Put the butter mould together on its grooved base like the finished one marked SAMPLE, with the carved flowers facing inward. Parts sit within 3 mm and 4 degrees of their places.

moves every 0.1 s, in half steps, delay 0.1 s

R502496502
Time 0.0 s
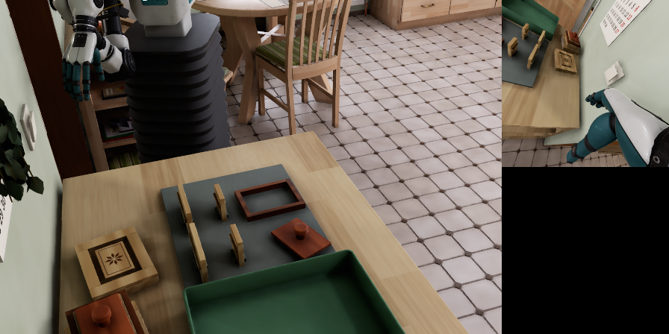C534 R384643577500600500483500401096t515488623i521606624m504606625r487607622l472604602e384658647

hold
Ri501500500r500489501l500498501
Ri502500500m501500500r500458494l502476507
Rm502500500r502436467l506446496
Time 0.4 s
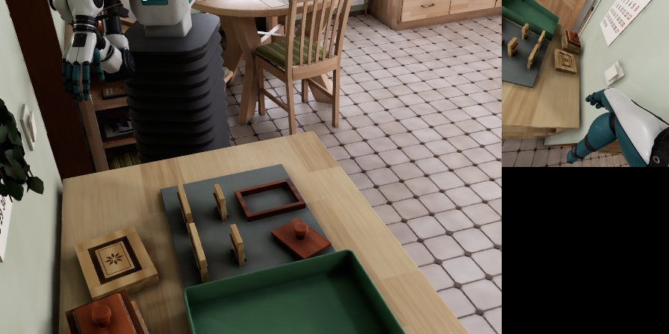C534 R384643577500600500483500401096t515488623i522605624m504606625r487601622l472603603e384658647

Rm502500500r503447447l507438468
Ri501500500r502475452l504460454
hold
Rl501500485
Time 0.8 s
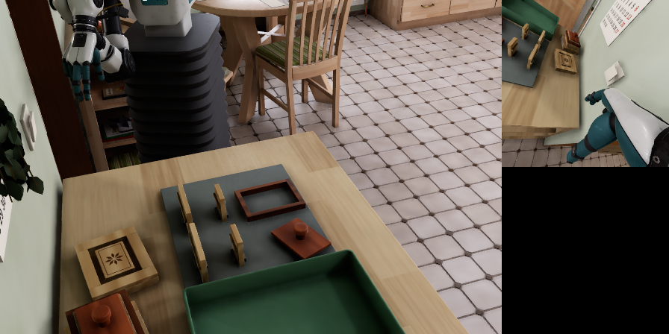C534 R384643577500600500483500401096t515488623i523605624m506606625r490540570l478538570e384658647

Rt500501500i500499500m500499500r500500498l501500494
Rt500512501i500485501m500488500l501500496
hold
Rt500514501i500487500m500488500
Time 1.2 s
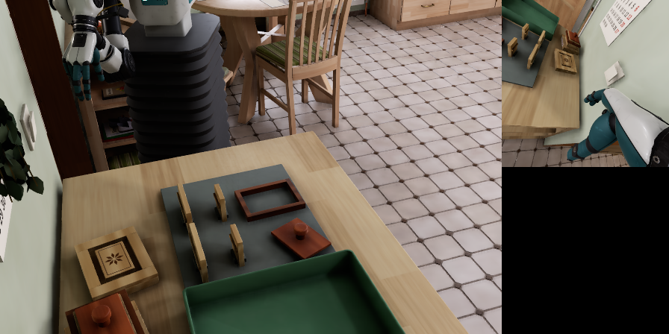C534 R384643577500600500483500401090t515494624i524597626m506600625r490540567l479539560e384658647

Rt500512500i500489500m500488500
Rt500513500i500488500m500488500
Rt500513500i500488500m500488500
Rt500512500i500488500m500488500
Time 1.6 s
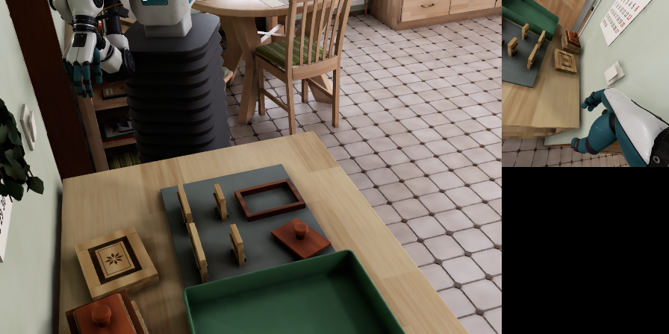C534 R384643577500600500483500401059t515510624i524581625m506585625r490540567l479539560e384658647

Rt500510500i500495500m500489500
Rt500502500i500495500m500495500
Rt500502500i500498500m500496500
Rt500499500i500499500m500499500
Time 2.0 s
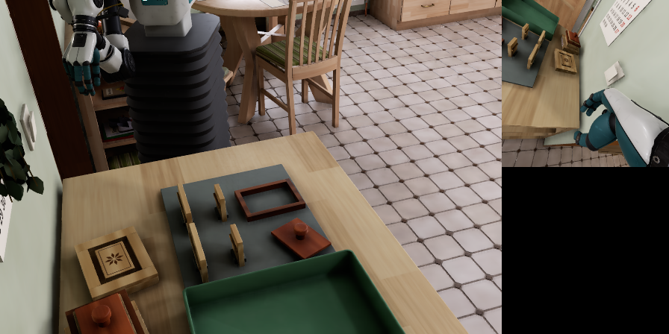C534 R384643577500600500483500401040t515519624i524573625m506574625r490540567l479539560e384658647

Rt500505499i500497499m500496499r500501498l500500499
Rt500500499i500499500m500499500r500501500l501500500
Rt500504500i500498500m500498500r500500499
Rt500499500i500501500m500501500r500500501l500500501
Rt500504500i500499500m500498500r500500499l500500499
Rt500500501i500502500m500501500r500500501l499500500
Rl501500500
Rt500499500i500501500
Rl501500500
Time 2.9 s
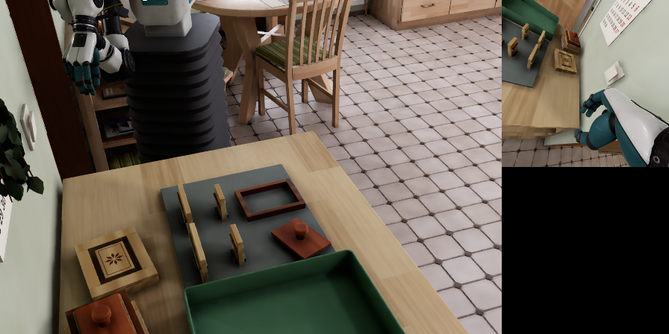C534 R384643577500600500483500401035t515522625i524572625m506572625r490540566l479539560e384658647

hold
R504496502r500500499
R506494503
hold
hold
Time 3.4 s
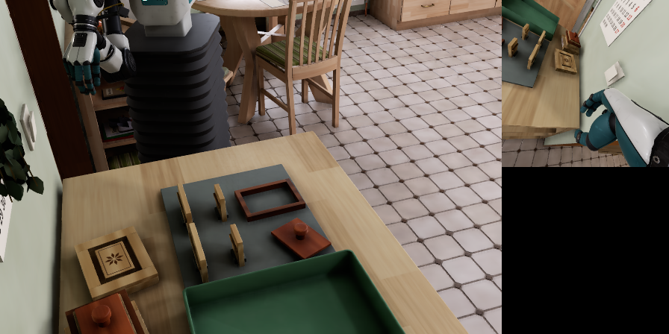C534 R384642577500600500483500401035t515522624i524572625m506572625r490540566l479539560e385658647

hold
hold
B501500503
B503501510
B505503519
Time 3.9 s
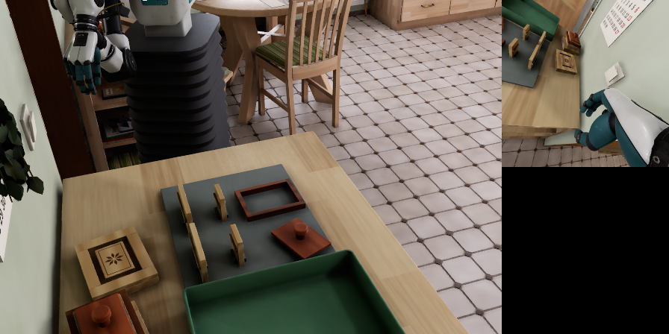C534 R385642577500600500484500401035t515522624i524572625m506572625r490540566l479539559e385658647

B507505527
B509506535
B510506542
B512507549
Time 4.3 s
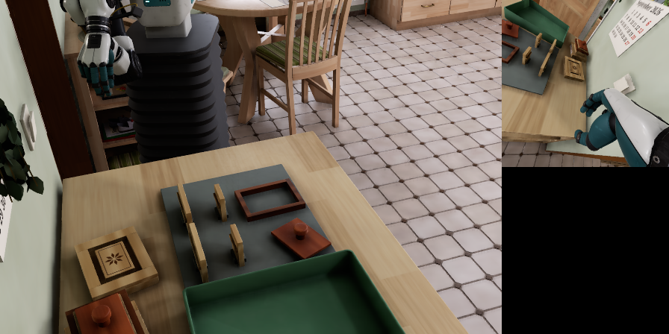C534 R400642570500600500494500400035t515522624i524572625m506572625r490540566l479539559e393658640

B514509556
B516510563
B517511568
B518512573
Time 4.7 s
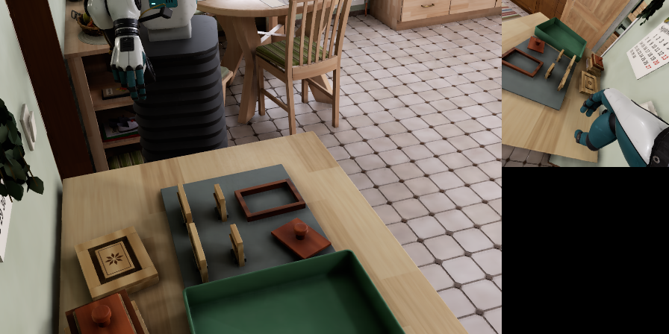C534 R421642563500600500509500400035t515522624i524572625m506572625r490540566l479539559e402658632

B519513578
R502496504498500500500 B520513581
B521514583
B521514586
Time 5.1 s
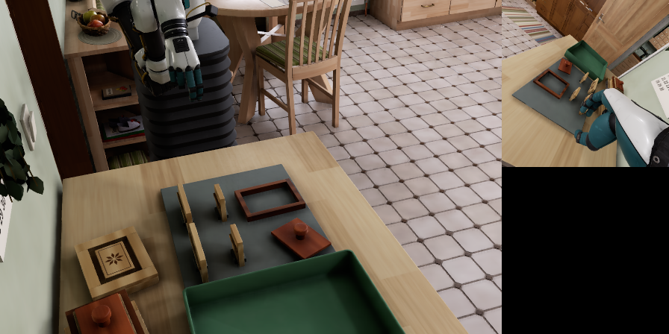C534 R456642558500600499531500405035t515522624i524572625m506572625r490540566l479539559e421658622

R502498502 B521514587
B522514588
B522515588
B521515586
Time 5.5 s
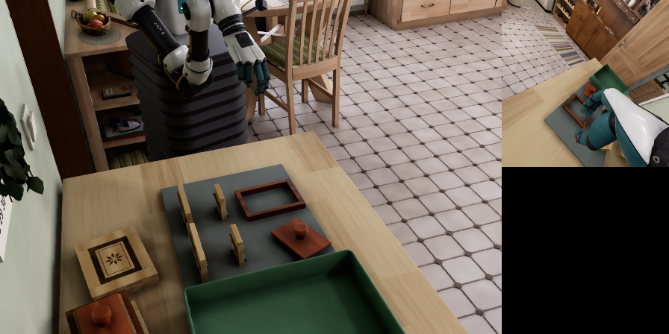C534 R495642563500600499554499416035t515522624i524572625m506572625r490540566l479539559e445658616

B521514584
B521513583
B519512578
B518512575
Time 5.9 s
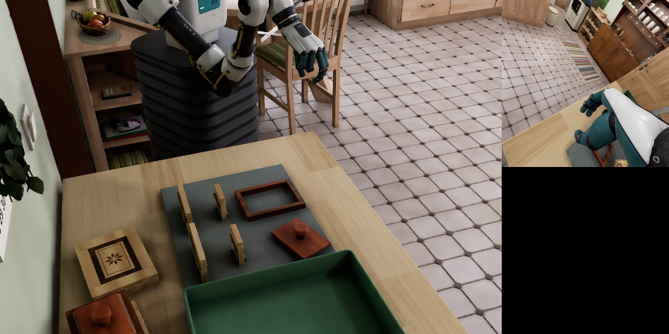C534 R530642576500600499572499431035t515522624i524572625m506572625r490540566l479539559e469658616

B517512570
B516511564
B515509558
B513508552
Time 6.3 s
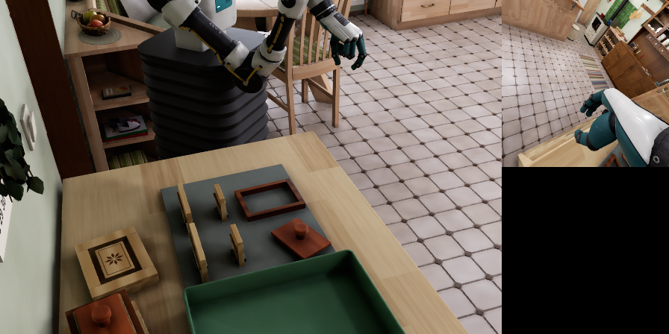C534 R558642595500600499586499448035t515522624i524572625m506572625r490540566l479539559e493658621

B511507546
B509506538
B508504529
B506503521
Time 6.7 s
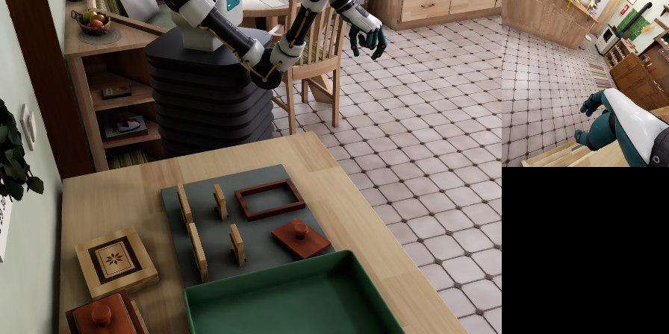C534 R570642606500600499590499457035t515522624i524572625m506572625r490540566l479539559e501658625

B503502513
hold
hold
hold
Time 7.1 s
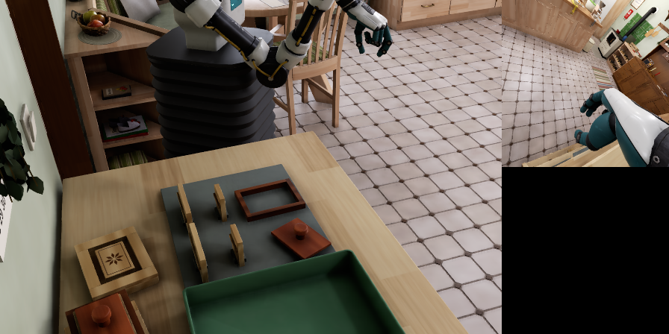C534 R573642610500600499592499460035t515522624i524572625m506572625r490540566l479539559e505658627

hold
hold
hold
hold
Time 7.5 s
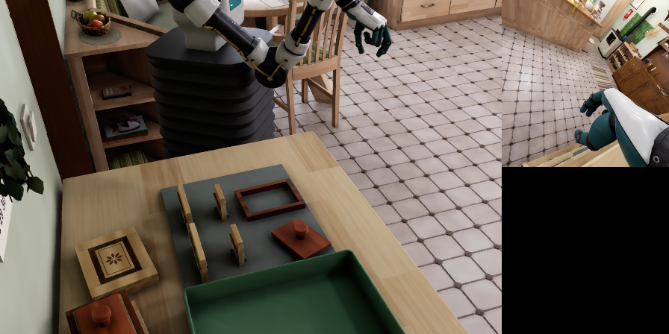C534 R573642609500600500592499460035t515522624i524572625m506572625r490540566l479539559e505658627

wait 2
R498498500498500500500
R499502494496500500500
R500506484492500501500
R499510472488502503500
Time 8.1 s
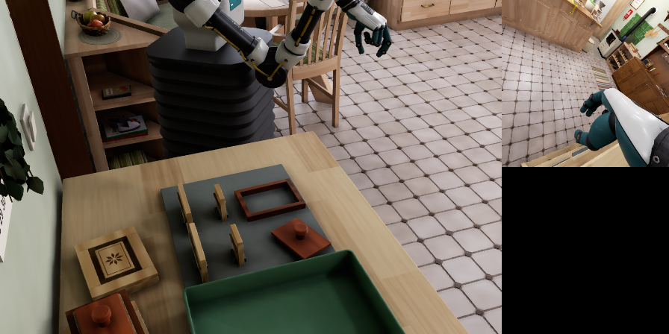C534 R573643609500600498592499460035t515522624i524572625m506572625r490540566l479539559e505658627

R498514462482502504500
R495516452479502506500
R492520441473502507500
R490522429469502509500
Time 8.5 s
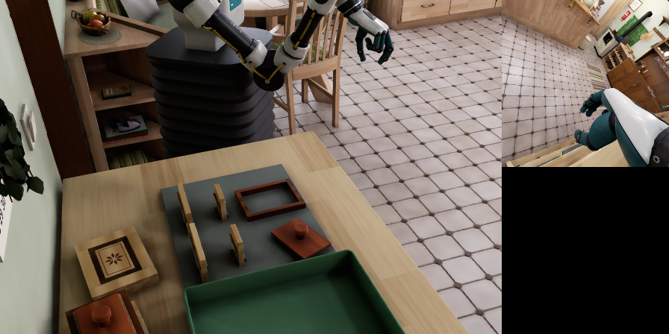C534 R573646601497599488591498460035t515522624i524572625m506572625r490540566l479539559e503660624

R485524419463502512500
R480522410460500516500
R473522402454500519500
R468518393448500524500
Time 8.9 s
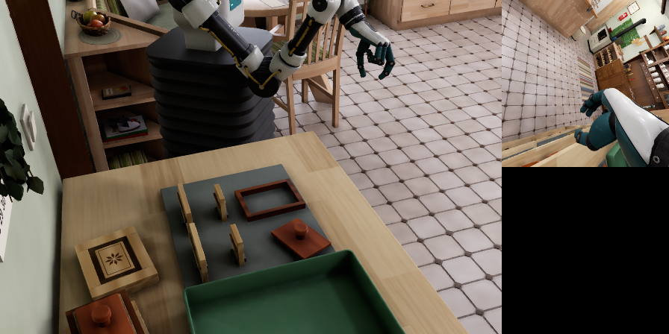C534 R569651581487592462591496460035t515522624i524572625m506572625r490540566l479539559e497664617

R462512387445500528500
R453504382441500534500
R445496377438500541500
R439486378435500547500
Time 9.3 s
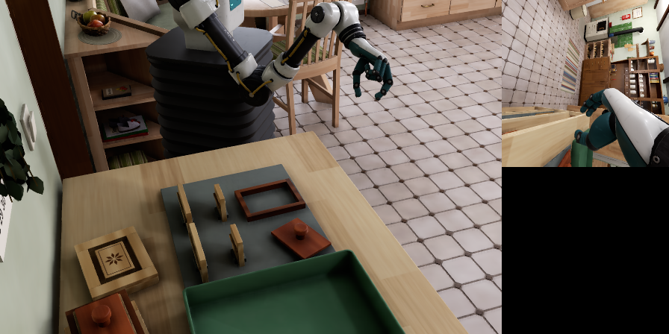C534 R560653557470567432592501460035t515522624i524572625m506572625r490540566l479539559e490667610

R435474378430500556500
R431460383426500564500
R430448393427502570500
R431434403426504576500
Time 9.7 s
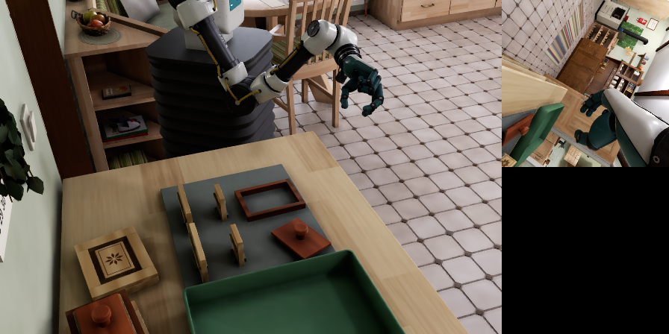C534 R548647535455523414589515457035t515522624i524572625m506572625r490540566l479539559e482670604

R437424418423506585500
R447416433419508591500
R458412450420512597500
R475412469418516601500
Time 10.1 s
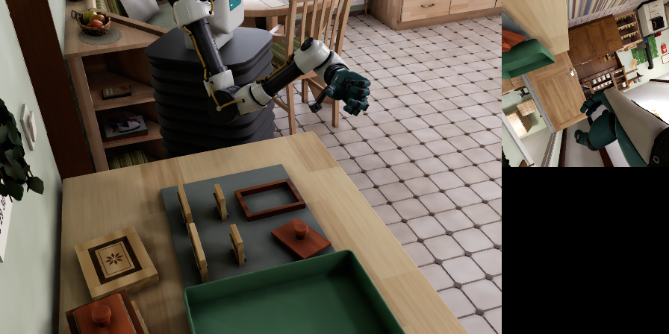C534 R536631518459453422572536441035t515522624i524572625m506572625r490540566l479539559e469671594

R488416485415522608500
R506430501413524610500
R520448514409528612500
R535470524406532615500
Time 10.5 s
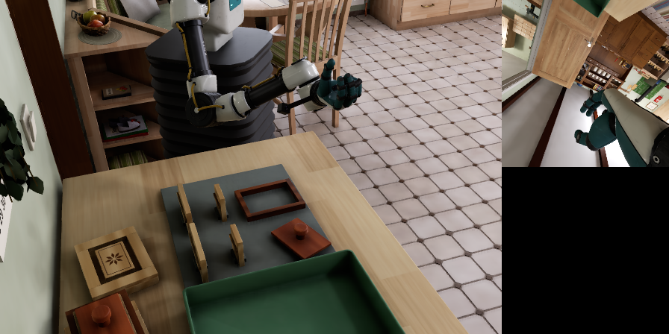C534 R536612516515405474529530409035t515522624i524572625m506572625r490540566l479539559e451667581

R545494529399534613500
R556516530395532614500
R557536528397528608500
R556550520406522599500
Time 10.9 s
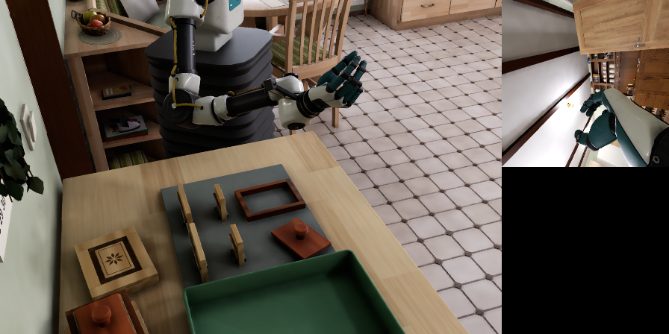C534 R546612522573434515505483402035t515522624i524572625m506572625r490540566l479539559e441661575

R549556509415516588500
R542556496426514580500
R532558482434516575500
R519558468441518573500
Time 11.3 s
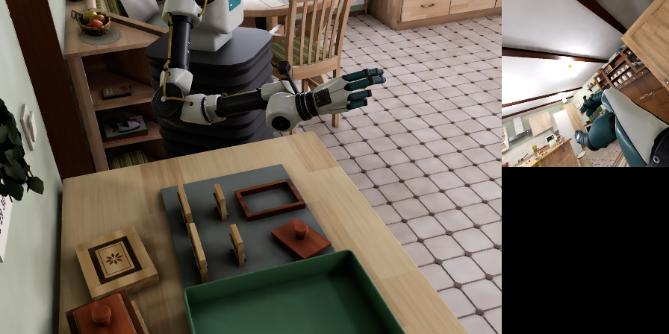C534 R557626523597503524520437425035t515522624i524572625m506572625r490540566l479539559e438655569

R502562447448520574500
R484562425456526573500
R467564401467532570500
R449566383483542566500
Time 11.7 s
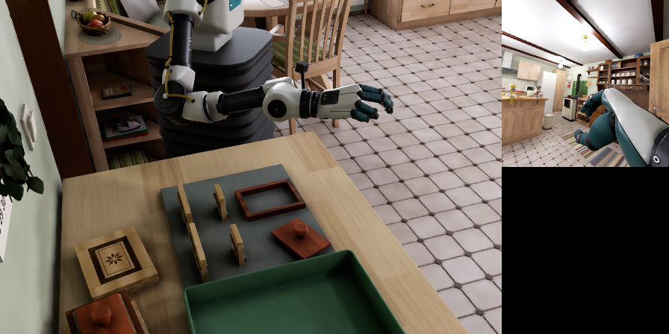C534 R558641512584555501546430446035t515522624i524572625m506572625r490540566l479539559e440652566

R432566371498552561500
R416566370510564553500
R400564378515570549500
R388558395519574544500
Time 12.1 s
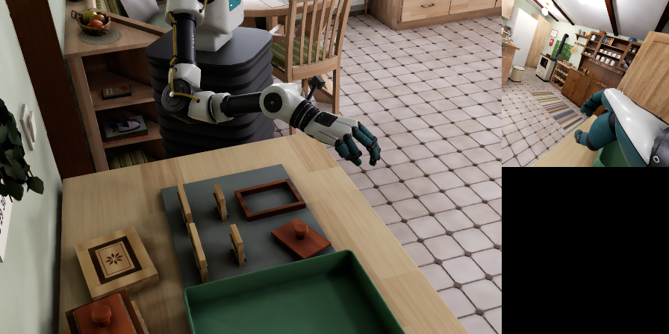C534 R544656487550583476552449431035t515522624i524572625m506572625r490540566l479539559e447650563

R380548414518576540500
R377538437516578537500
R377528457514578535500
R381518477512576533500
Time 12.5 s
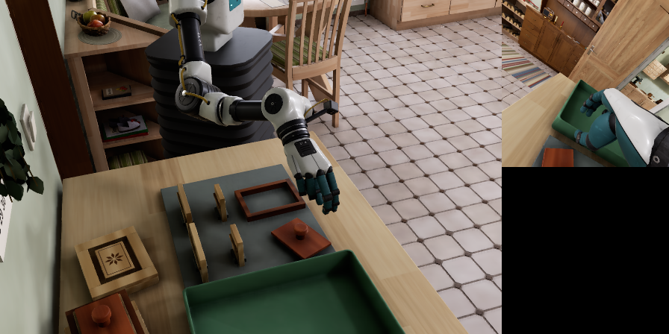C534 R519667468511596473522471407035t515522624i524572625m506572625r490540566l479539559e456648562

R389510494509572531500
R394502507507572531500
R404492520505568530500
R415484531503566528500
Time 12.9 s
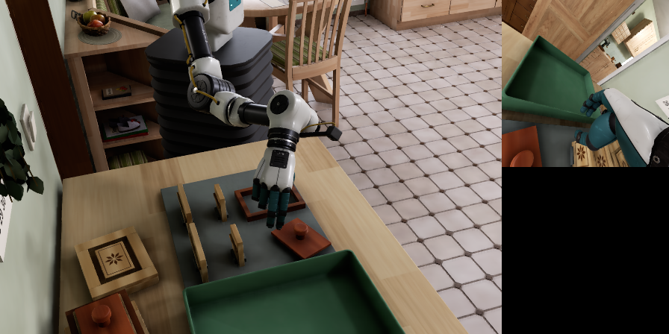C534 R492670466475596485474478406035t515522624i524572625m506572625r490540566l479539559e466644562

R426478538501562526500
R438472541498562522500
R450468540495560513500
R463466530492556497500
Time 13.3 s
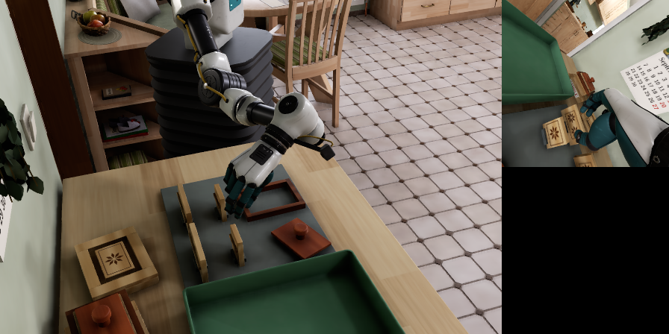C534 R478666473457590500441472424035t515522624i524572625m506572625r490540566l479539559e473640561

R475472515488548483500
R486478501487540473500
R493484495489532469500
R497486490490524467500
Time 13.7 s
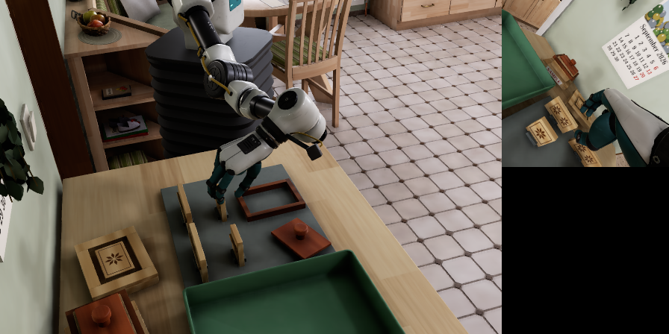C534 R474661475468595505418475448035t515522624i524572625m506572625r490540566l479539559e475633558

R501488490493520469500
R503490492493516473500
R503490494493514477500
R502490496494512481500
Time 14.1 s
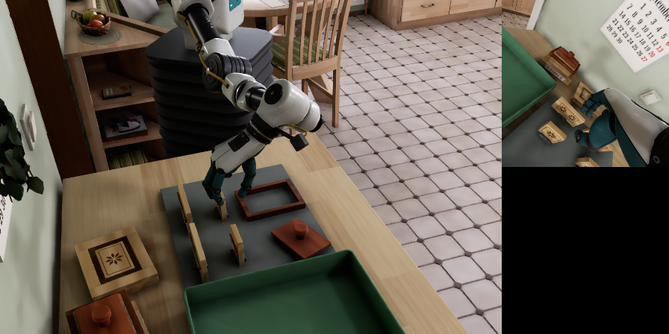C534 R475660473486599503409489460035t515522624i524572625m506572625r490540566l479539559e474629556

R502490498496510484500
R500492498497508488500
R500492500497506492500
R498494502
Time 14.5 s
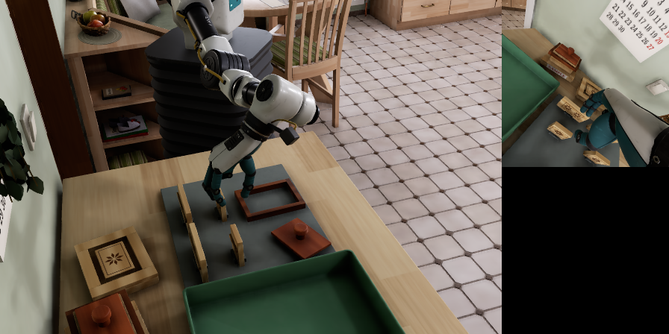C534 R476659471498600501406498467035t515522624i524572625m506572625r490540566l479539559e473626554

R498494504500502498500
hold
hold
hold
